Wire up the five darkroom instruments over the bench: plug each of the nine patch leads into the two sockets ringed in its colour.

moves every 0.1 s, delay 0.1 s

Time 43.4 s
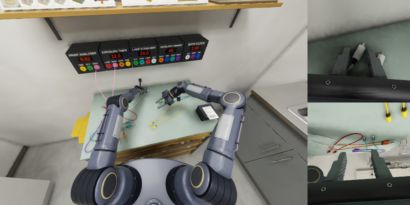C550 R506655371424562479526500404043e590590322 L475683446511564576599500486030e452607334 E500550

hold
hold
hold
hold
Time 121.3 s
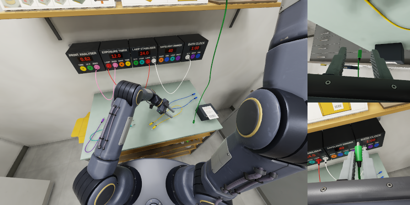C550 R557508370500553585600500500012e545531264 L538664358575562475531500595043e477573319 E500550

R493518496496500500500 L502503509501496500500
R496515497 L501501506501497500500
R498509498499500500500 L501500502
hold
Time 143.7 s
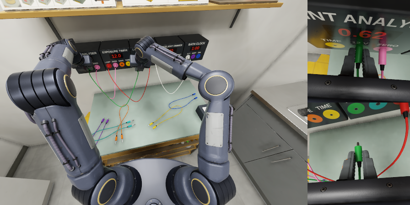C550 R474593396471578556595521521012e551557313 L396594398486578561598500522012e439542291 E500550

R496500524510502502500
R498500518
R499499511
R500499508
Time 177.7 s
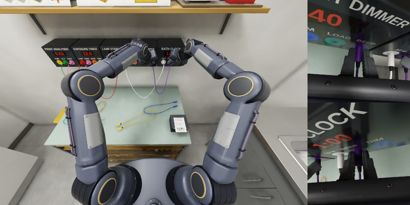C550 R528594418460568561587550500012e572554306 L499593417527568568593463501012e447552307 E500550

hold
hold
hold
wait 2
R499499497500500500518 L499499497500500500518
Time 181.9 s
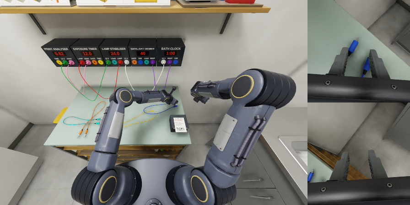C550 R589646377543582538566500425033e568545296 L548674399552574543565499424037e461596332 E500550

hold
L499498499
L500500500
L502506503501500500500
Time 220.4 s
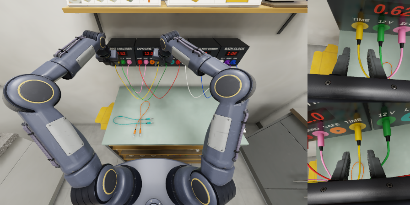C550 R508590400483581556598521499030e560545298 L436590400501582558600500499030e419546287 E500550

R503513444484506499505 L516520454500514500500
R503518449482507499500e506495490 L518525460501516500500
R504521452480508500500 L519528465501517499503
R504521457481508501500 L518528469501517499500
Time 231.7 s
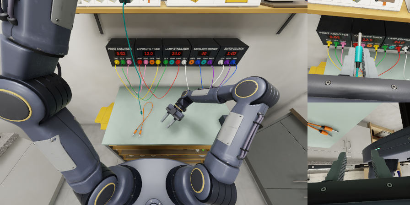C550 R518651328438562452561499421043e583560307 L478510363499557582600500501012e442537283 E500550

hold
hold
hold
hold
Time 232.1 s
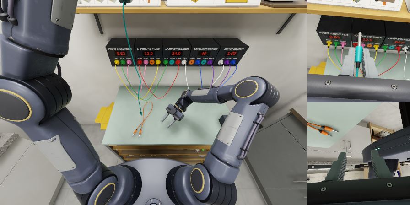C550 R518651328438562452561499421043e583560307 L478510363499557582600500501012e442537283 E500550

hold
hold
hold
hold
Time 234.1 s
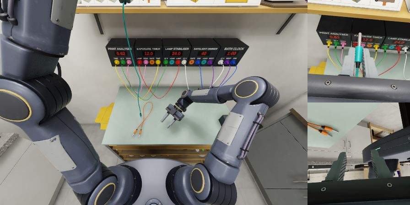C550 R518651328438562452561499421043e583560307 L478510363499557582600500501012e442537283 E500550

hold
R499504505500503500500e505506503 L505504496499500500500
R499510512500507501500e506510506 L510509494497500500500
R499515517500511501500e506512507 L516514492495500500500
R499517520500513500500 L518516491495500500500
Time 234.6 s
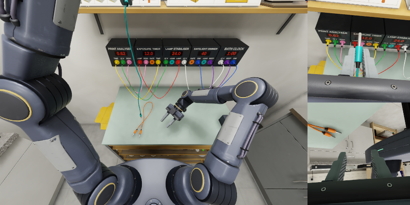C550 R517653331435562456556500417043e584563309 L481512362499560580600500501012e443537284 E500550

R498517521500514500500 L519517490494500500500
R498517522501514500500 L518516490494500500500
R497515521501514500500 L519518490494500500500
R495513520501513500500 L518520491495500500500
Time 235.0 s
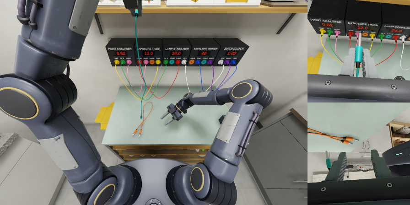C550 R517661340427562469539500408043e586567312 L489519359499566575600501501012e445538285 E500550

R490505517500510500500 L514520492496500500500
R486498514500506500500 L509520494497500499500e492502504
R485492509 L505517495498501499500
R487492506501501500500 L502514497
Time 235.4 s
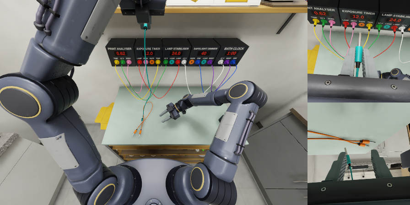C550 R512663347424561478527500404043e584569314 L494528356499570572600500501012e442538285 E500550

R492494503 L501508497499500500500
R497497500
hold
L500499499
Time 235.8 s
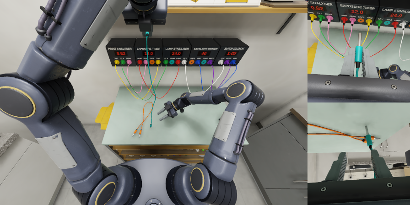C550 R510661349424562479527500404043e583568314 L495531356499571571600500501012e441538285 E500550

hold
hold
hold
hold
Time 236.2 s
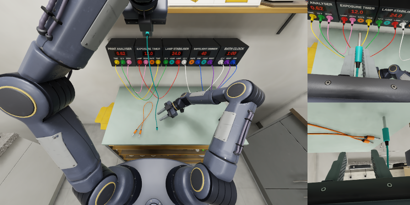C550 R510661349424562479527500404043e583568314 L495531356499571571600500501012e442538285 E500550

hold
hold
hold
R499499499
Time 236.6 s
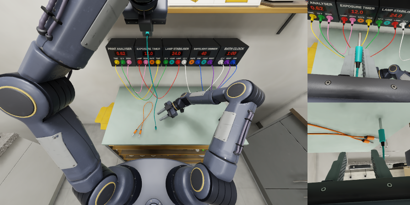C550 R510661348424562479527500404043e583568314 L495531356499571571600500501012e442538285 E500550

hold
hold
hold
hold
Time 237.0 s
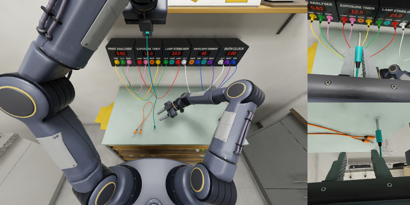C550 R510661348424562479527500404043e583568314 L495531356499571571600500501012e442538285 E500550

hold
hold
hold
hold
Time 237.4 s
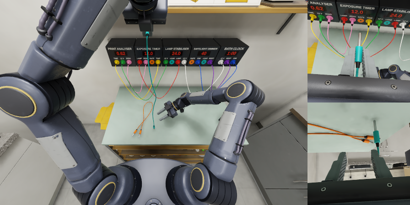C550 R510661348424562479527500404043e583568314 L495531356499571571600500501012e442538285 E500550

hold
hold
hold
hold
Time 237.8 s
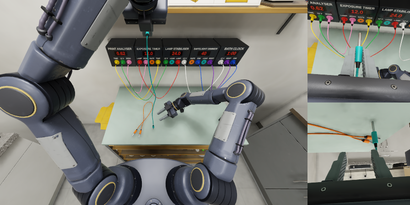C550 R510661348424562479527500404043e583568314 L495531356499571571600500501012e442538285 E500550

hold
hold
hold
hold
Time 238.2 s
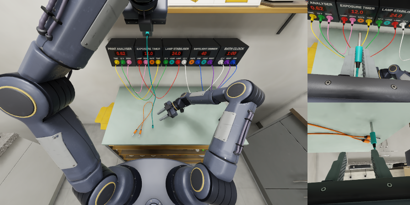C550 R510661348424562479527500404043e583568314 L495531356499571571600500501012e442538285 E500550

hold
hold
hold
hold
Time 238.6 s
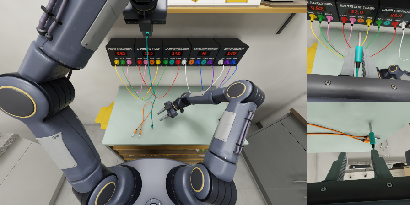C550 R510661348424562479527500404043e583568314 L495531356499571571600500501012e442538285 E500550

hold
hold
hold
hold
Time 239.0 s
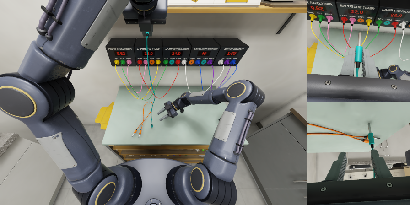C550 R510661348424562479527500404043e583568314 L495531356499571571600500501012e442538285 E500550

hold
hold
hold
hold
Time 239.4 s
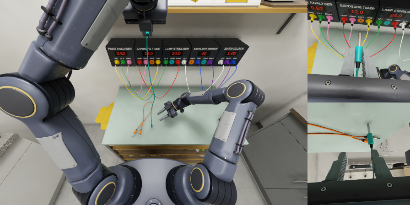C550 R510661348424562479527500404043e583568314 L495531356499571571600500501012e442538285 E500550

hold
hold
hold
hold
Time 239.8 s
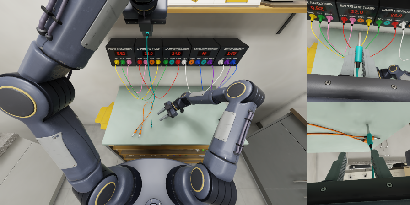C550 R510661348424562479527500404043e583568314 L495531356499571571600500501012e442538285 E500550

hold
hold
hold
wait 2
R494506494501500500500
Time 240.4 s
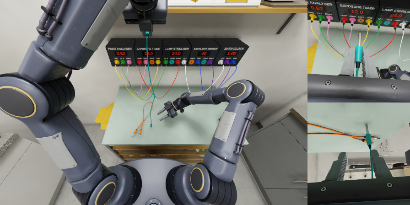C550 R510661348424562479527500404043e583568314 L495531356499571571600500501012e442538285 E500550

R489513488502500501500
R484519482503500501500
R482521481504500501500
R481521482
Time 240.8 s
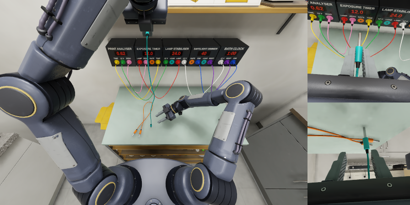C550 R505667343423561481527504404043e584572317 L495531356499571571600500501012e442538285 E500550

R483517486502500500500
R484512489502500500500
R486508492
R488505495
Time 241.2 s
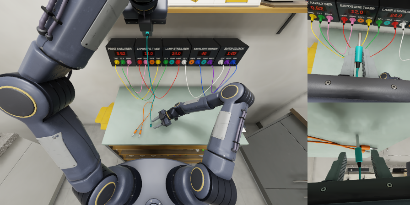C550 R498673338423562483527507404043e583576320 L495531356499571571600500501012e442538285 E500550

R490504496
R493502498
hold
R500499499
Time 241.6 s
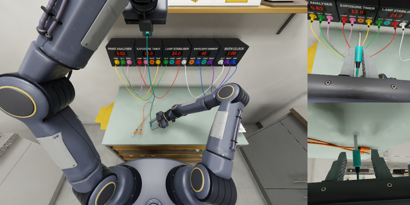C550 R495675337423562483527507404043e581578321 L495531356499571571600500501012e442538285 E500550

R501499499500500500460
R500499499500500500460
R500499499500500500460
hold
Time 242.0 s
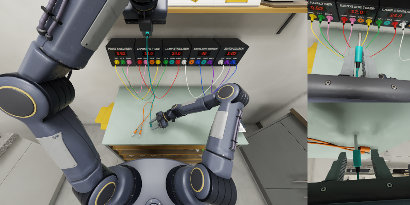C550 R495675337423562483527507404043e581578321 L495531356499571571600500501012e442538285 E500550

R500500499500500500462
hold
hold
hold
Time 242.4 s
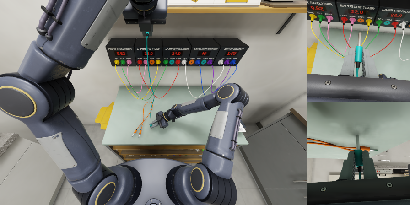C550 R495675337423561483527507404012e581578321 L495531356499571571600500501012e442538285 E500550

R500497501 L500501499
R501489508501500499500 L506510504499500498500
R505479515501498497500 L512521509498500496500
R516468514502494493500 L514528509498500496500
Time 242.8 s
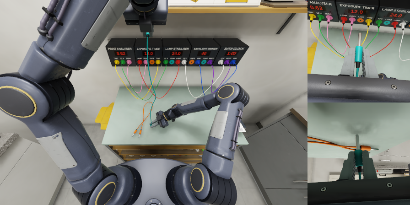C550 R495672340424562483527507404012e579574320 L497534358501571570600498501012e441539287 E500550

R527461507503491489500 L512529504498500496500
R533457501505489486500 L510527498498501496500
R534458497505487486500 L508525496499501496500
R534459496506487486500 L507524496499500496500e490503502
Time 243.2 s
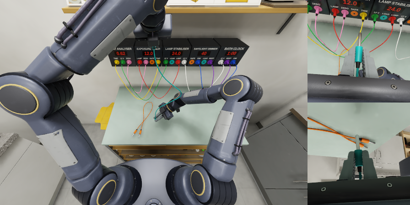C550 R506656343437574478540507409012e574556308 L502546359505573568600493500012e437540287 E500550

R535460496506487486500 L507524497498500497500
R534462497507487486500 L507523497498500497500
R534462499508487486500 L508523498498500497500
R534464502508487487500 L508522500499500497500
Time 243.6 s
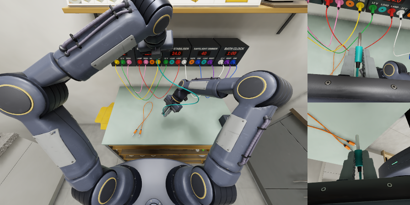C550 R521640342457587476558506419012e573545294 L505556359508574567599488501012e434541288 E500550

R533465505509487488500 L508522502499501497500
R533466509510487488500 L509522505498501497500
R533467511510488488500 L510522506498501496500
R533468515510488489500 L511522509498500496500
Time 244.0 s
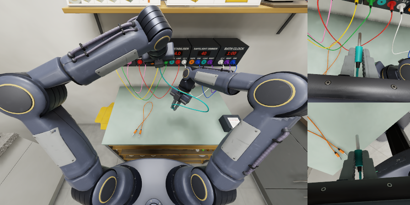C550 R535625345477596483572505431012e573540285 L509565361512575565599484500012e434542290 E500550

R532471517511487490500 L512521510499500497500e503508515
R532472521512487490500 L513521513499500497500
R531473524512487491500 L513522515498501496500
R531473527512488491500 L513522517498501496500
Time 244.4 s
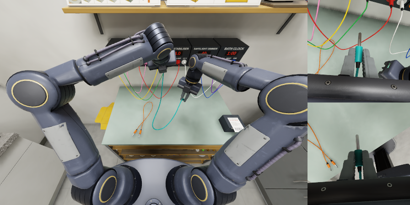C550 R548613353493600496584504446012e574539282 L514575366516576563598479501012e436545296 E500550

R531475530513488492500 L514521518498501496500
R532476532514487492500 L515520520499500496500
R531477532514487493500 L515519520499500496500
R531478531514488494500 L514518520499501496500
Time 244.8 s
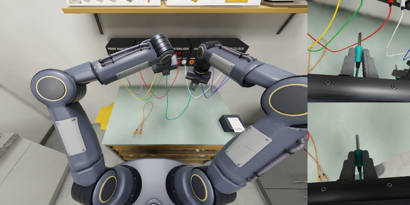C550 R562603366503599514593502463012e575539281 L520584374520577561596474501012e440550304 E500550

R531480531515488495500 L514516520498501496500
R531482532515487496500 L514514521498501496500
R532484533515487496500 L515512522498500496500e514518520
R532489533515487496500 L515507524499500496500e515518519
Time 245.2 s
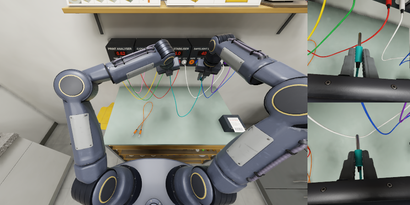C550 R575595380505594535598502481012e578540281 L526591383526577558595468500012e445556311 E500550

R531494532515488497500 L515503524499501496500e518517517
R527496527513489498500 L513499519499501496500e517514512
R522497522511491499500 L510499515
R512498512 L505498508500500498500
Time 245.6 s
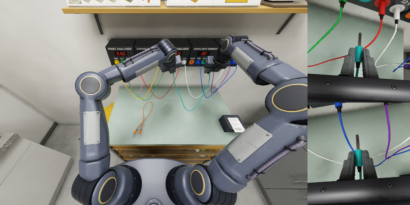C550 R587593393501585553600500498012e583543283 L532593393530577556593463501012e451562316 E500550

R503499503502499500500
hold
L498499499
hold
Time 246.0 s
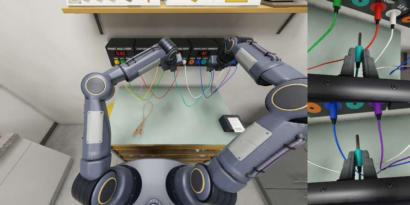C550 R589593395500583556600500501012e583543284 L533592394531577556593462501012e452562317 E500550

hold
hold
hold
hold
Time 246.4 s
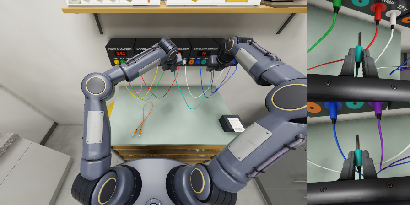C550 R589593395500583556600500500012e583543284 L533592395531577556593462501012e452563317 E500550

hold
R499500509502500500500 L498500508504498500500
R499501519504500500500 L497500518508497500500
R499502527505500500500 L497501526511496500500
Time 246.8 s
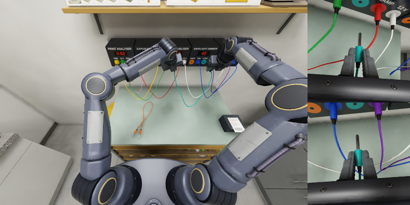C550 R589593398499582557600500500012e583545287 L533593397530575560593462501012e453563317 E500550

R499501528506500500500 L497501528511496500500
R498500522 L498500522507497500500
R499499515 L498499515
R499498509 L499498509
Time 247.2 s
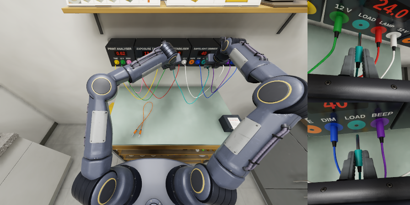C550 R589594408499579562600501500012e583549294 L532593407527567569593463501012e456565318 E500550

R499499507 L498499507
R498499508 L499499507
R499499509 L499499509
R499499510 L499499511
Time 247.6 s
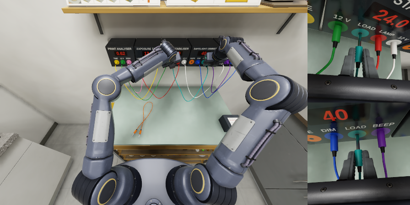C550 R589594412499579562600501500012e582551298 L532593411527567569593463501012e459567320 E500550

R499499511 L499499511
R499499511 L499499512
R499499513 L499499513
R499499513 L499499514
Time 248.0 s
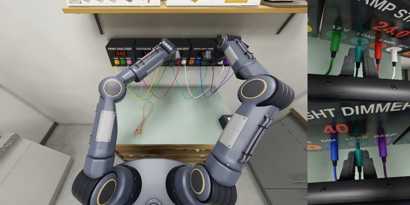C550 R589594417499579561600501501012e581555304 L532593416526568568593463501012e463570322 E500550

R499499516 L499499518
R499499513 L499499517503499499500
hold
hold
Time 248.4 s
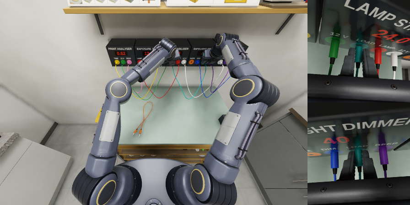C550 R589594420499580560600500500012e580558308 L532593419526569568593463501012e467573323 E500550

hold
R499498502 L499499503
R499498498 L499499498
R499498497 L498499497
